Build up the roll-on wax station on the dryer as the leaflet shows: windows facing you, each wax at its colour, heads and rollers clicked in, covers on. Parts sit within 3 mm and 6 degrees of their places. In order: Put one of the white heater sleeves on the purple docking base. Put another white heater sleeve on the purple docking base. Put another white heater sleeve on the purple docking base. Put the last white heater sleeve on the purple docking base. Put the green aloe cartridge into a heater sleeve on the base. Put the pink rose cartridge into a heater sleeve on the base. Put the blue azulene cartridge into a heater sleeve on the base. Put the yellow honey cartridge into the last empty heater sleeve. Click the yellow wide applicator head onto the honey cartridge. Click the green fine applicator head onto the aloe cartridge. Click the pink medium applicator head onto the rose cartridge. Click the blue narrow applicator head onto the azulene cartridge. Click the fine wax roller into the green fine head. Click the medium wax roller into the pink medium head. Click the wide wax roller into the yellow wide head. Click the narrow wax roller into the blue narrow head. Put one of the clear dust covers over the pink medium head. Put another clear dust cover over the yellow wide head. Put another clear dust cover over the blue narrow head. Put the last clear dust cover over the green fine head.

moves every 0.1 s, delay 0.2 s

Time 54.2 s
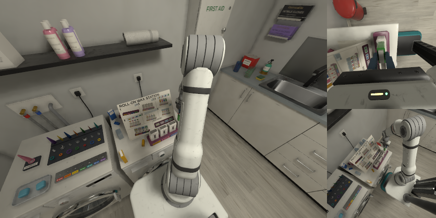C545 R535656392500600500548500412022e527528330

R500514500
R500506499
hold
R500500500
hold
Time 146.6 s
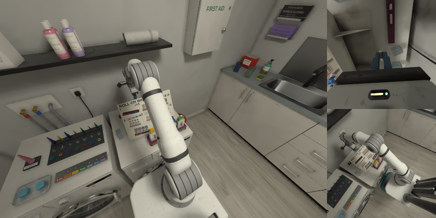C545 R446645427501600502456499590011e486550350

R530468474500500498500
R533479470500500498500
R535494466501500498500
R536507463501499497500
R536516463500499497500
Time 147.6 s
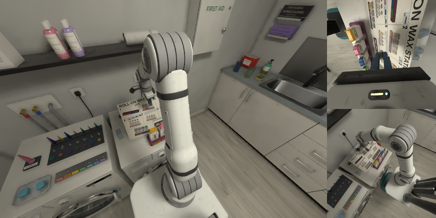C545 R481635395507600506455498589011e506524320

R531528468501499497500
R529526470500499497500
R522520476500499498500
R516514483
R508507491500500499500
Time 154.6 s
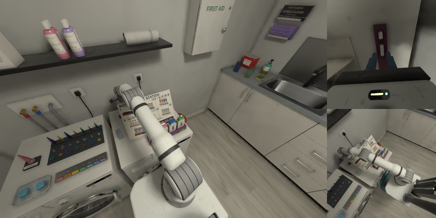C545 R416689431500600500453500588028e465592362

hold
R501501500
R501506500500501500500
R501511500
R501514500
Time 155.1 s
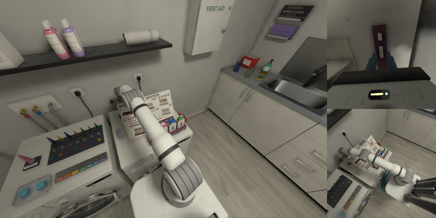C545 R415689431500600500453500588028e465591362

R501514499
R500508499
hold
R500500500
R500500500500500500472
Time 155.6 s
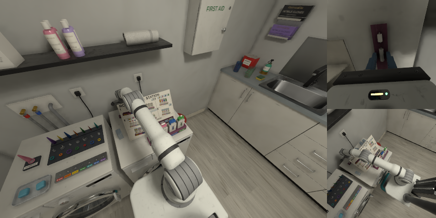C545 R416696431500600500453500588028e464595363

hold
hold
hold
hold
hold
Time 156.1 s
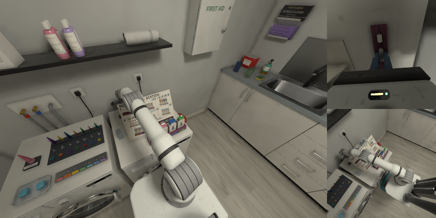C545 R416696431500600500453500588012e464595363

R501498500
R501489500
R501478499
R504466497
R508458493
R513452491
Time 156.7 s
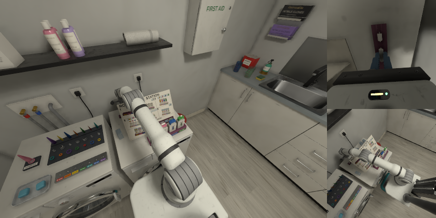C545 R416689431500600500453500588011e465588362

R516449489500500500500
R517449487
R518450486500501500500
R519451486
R520451485
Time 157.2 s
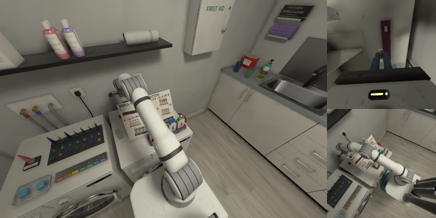C545 R423666426500600501453499588011e471568356

R521452484
R522453483500500499500
R524455480
R526459477
R529469472
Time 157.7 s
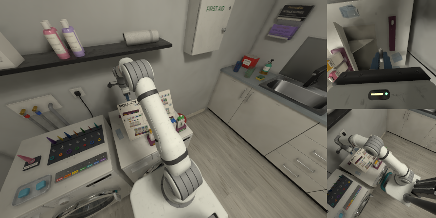C545 R434640418500600501454499589011e481547344

R532482468501500499500
R534496465501499498500
R535508463500499497500
R534517463500499497500
R533522463501499498500
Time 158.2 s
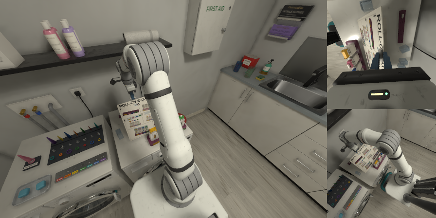C545 R450626402501600503454498589011e494530328

R533524464501500498500
R532526465500500497500
R531527465500500497500
R531528465501500497500
R530527466
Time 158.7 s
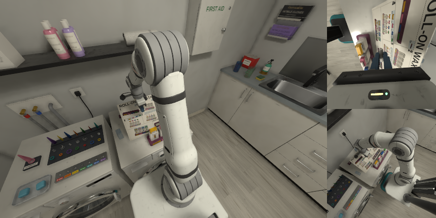C545 R468638383505600504453499588011e502523316

R528525469500499498500
R522520476500500498500
R516514483500500498500
R508507491
hold
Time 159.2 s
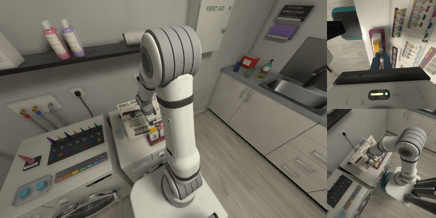C545 R483652366509599505452500588011e506521311

hold
hold
R500504499
R500508499
R499508500
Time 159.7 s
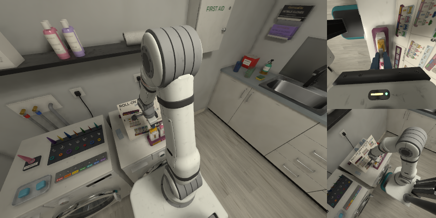C545 R486654363510599505452500588011e506521311

R499505500
R498502499
R497501498500500501500
R498504499497500505500
R499506500495500510500
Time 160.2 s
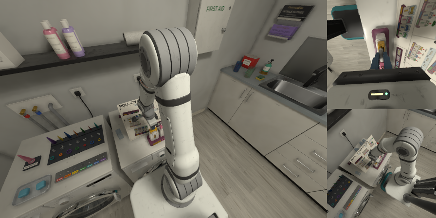C545 R485657363510599505452500588011e504522313

R501506501496500508500
R502505501
R501506500
R500510500
R501510500
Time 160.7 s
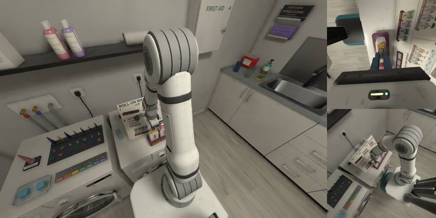C545 R485659363500600500452500588011e506523316

R501509499
R501503499
R501496499
R500488500
R500482500
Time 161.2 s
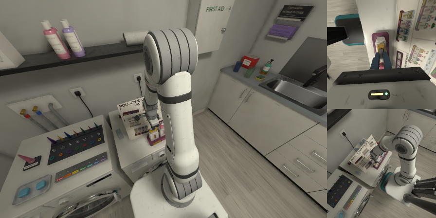C545 R485659363500600501452499588011e506522316

R500487499
hold
R500499500
hold
R500501500
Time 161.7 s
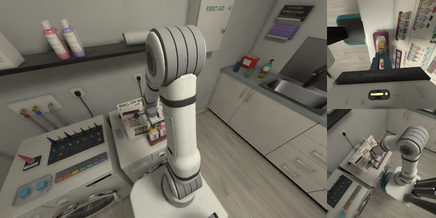C545 R485654363500600500452500588011e508521311

R500509500
R500516500500500500510
R500512500500500500509
R500504500
hold
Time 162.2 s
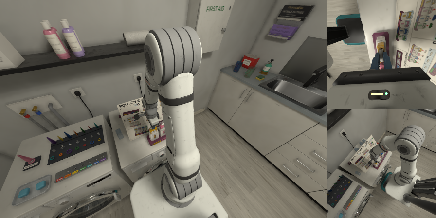C545 R485658363500600500452500588011e507522314

R500498500
R499488501
R497477503500500500508
R490470510
R482468519
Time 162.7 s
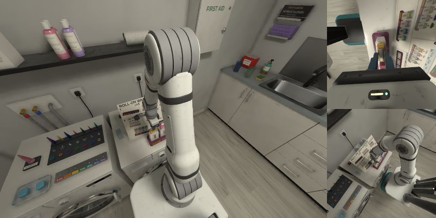C545 R485655363500600500452500588020e508521311

R474469528500501500500
R469470532
R467473534501501500500
R466475536
R465478537500501501500
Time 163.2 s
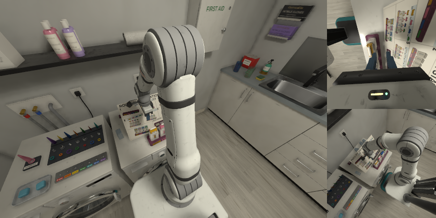C545 R474640374500600500453500588028e506521311

R465479537500501501500
R464482537
R463486537501501500500
R461493538
R461501538
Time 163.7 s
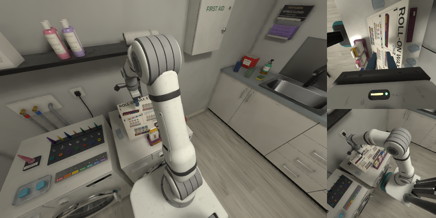C545 R455628394500600501454499589028e497527322

R464513534
R467523528501501501500
R469533522
R471541518500500501500
R473546514
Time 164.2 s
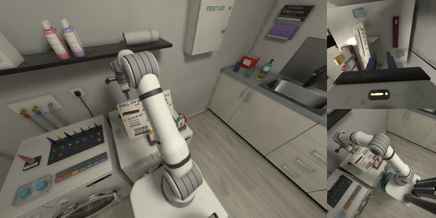C545 R433633414500600502456498590028e481545341

R475548512
R476549510501499500500
R477550509500499500500
R478551508
R478550507500499500500
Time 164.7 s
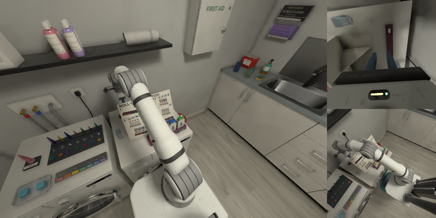C545 R420656421500600501455499589028e471561351

R479548507
R480546506
R485537505
R489525503
R495512502
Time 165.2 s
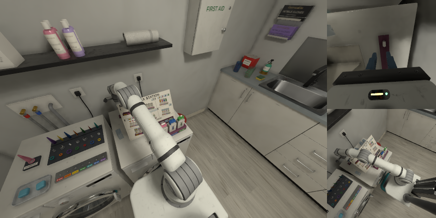C545 R407685425501600500454500589028e460590358

hold
hold
hold
R500506500499499500500
R499512500
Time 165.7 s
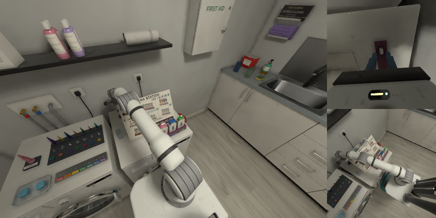C545 R405689425500600501454499589028e459593359

R500515500
R500513499
R500508499
hold
R500500500
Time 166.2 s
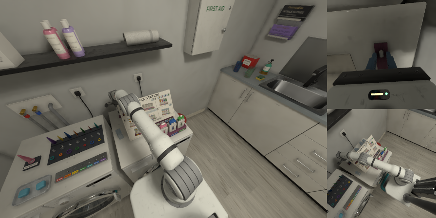C545 R405695425500600500453500588028e459598360

R500500500500500500472
R500500500
hold
hold
hold
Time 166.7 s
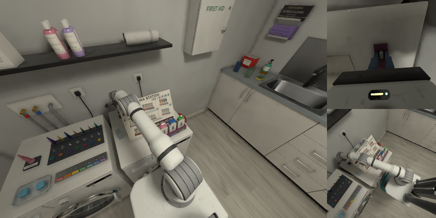C545 R405696425500600500453500588016e459599360

hold
R500498500
R501488500
R502477499
R508464498
R515457497
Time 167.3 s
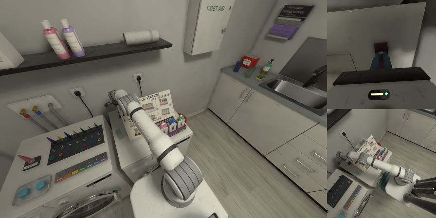C545 R405693425500600500453500588011e459597359

R522452496500500499500
R527451494
R530451493500500498500
R531452494500501498500
R532453494
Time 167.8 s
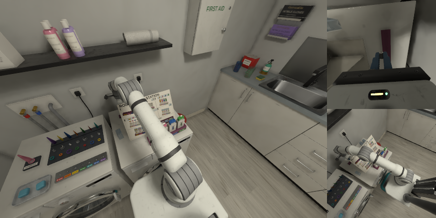C545 R416669423501600500453500588011e466575356

R533454493500500498500
R534455492
R534456491501500498500
R536457491
R538459489500500498500
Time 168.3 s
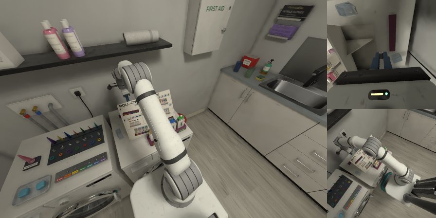C545 R433644420503600501454500589011e478553348

R542466486500500497500
R545474482501500497500
R548486479501500497500
R550498476501499497500
R550509476501499497500
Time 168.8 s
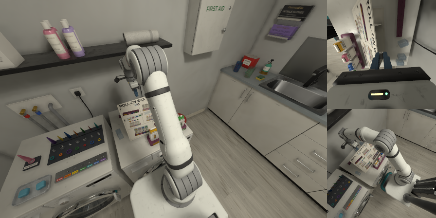C545 R456626412507600503454500589011e492535335

R549515477501500496500
R547520477501500496500
R546522478501499496500
R546523479502499497500
R546524479502500497500
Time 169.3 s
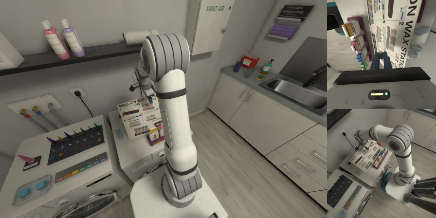C545 R485634398513599506452501588011e506525322

R546525478502500497500
R546525479502500496500
R545525479501500496500
R541523481501499497500
R533518485501499498500
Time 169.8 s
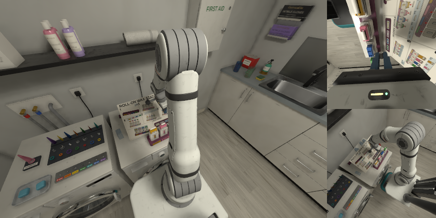C545 R507646388518598509452500588011e512523319

R523513489501500498500
R512507494
R503502498
hold
hold
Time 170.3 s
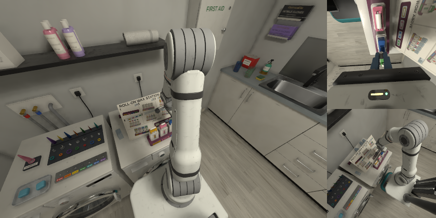C545 R520654382520597511452500588011e516523319

R500503501501500500500
R500507503501501500500
R500508502
R499506501
R498503498
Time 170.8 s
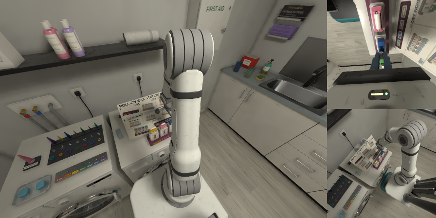C545 R520656383521597511452500588011e516524321

R497500498
R498500498497500505500
R499501499494500511500
R500502500492500514500
R500501500493500514500
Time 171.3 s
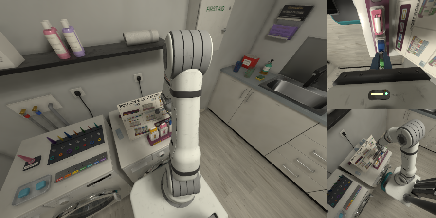C545 R519657382513599507453500588011e517524322

R500501501496500509500
R501501501499499503510
R501501500500499500505
hold
hold
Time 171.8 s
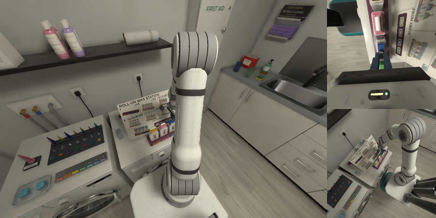C545 R519657382500600501452499588011e520525325

R500499500
R499494500
R498490499
R499492499
hold
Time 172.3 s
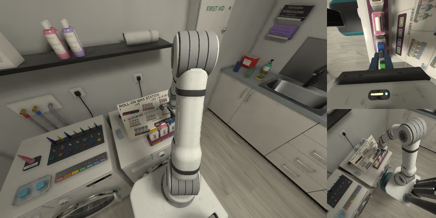C545 R519655382500600501452500588016e520524323

hold
R500500500499500500484
hold
hold
hold
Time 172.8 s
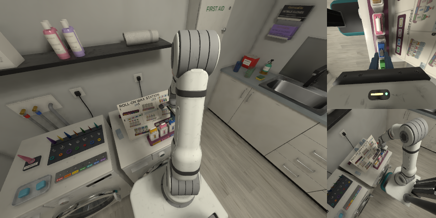C545 R519654382500600500452500588015e520524322

hold
hold
hold
R500503500
R500507500
R500509500
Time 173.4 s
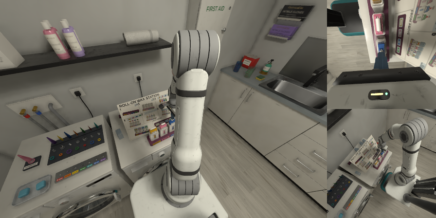C545 R519655382500600500452500588000e520524323

R500509500
R500510499
R500513499
hold
R500513499
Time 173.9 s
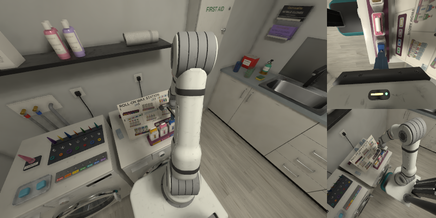C545 R519657383500600501452499588000e520525326

hold
hold
R500505499
R500498499499500500520
R500497500
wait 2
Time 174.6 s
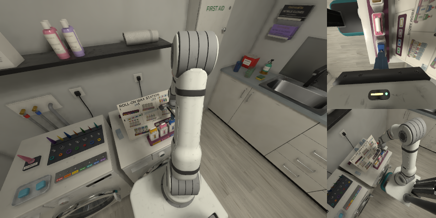C545 R519656382500600500452500588004e520524324

hold
hold
hold
R500501499498500504500
R499502499495500510500
R499503499491500515500
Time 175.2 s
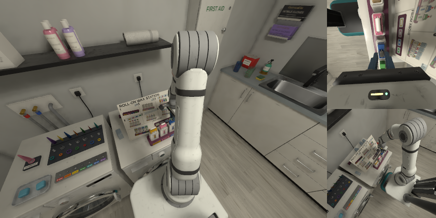C545 R519656382500600500452500588020e520524324

R499503499490500518500
R498502500492500516500
R499501500495500511500
R499500499497500506500
R500500499499500502480
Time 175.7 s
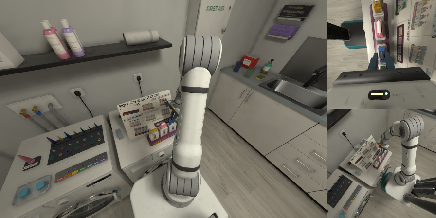C545 R518657381475596486452500588020e526528331

R500500500
hold
hold
R500499500
R500495500
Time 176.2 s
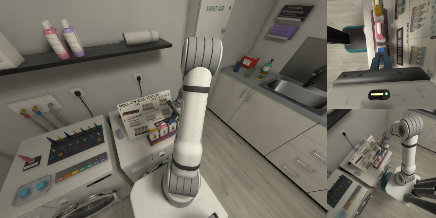C545 R518657381470594484452500588011e528529333

R500490500
R500492500
hold
hold
hold
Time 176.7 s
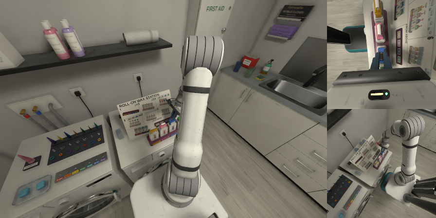C545 R518655382470594484452500588011e527528331

hold
R501504500
R500509500500500500510
R500507500499500500507
hold
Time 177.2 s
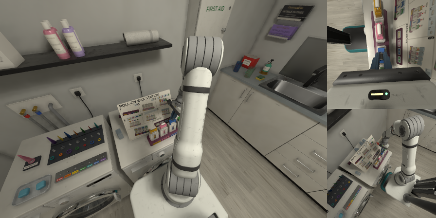C545 R518656382470594484452500588011e527529332

hold
R500498500
R499489501
R496478505500502499538
R488469513500506498500
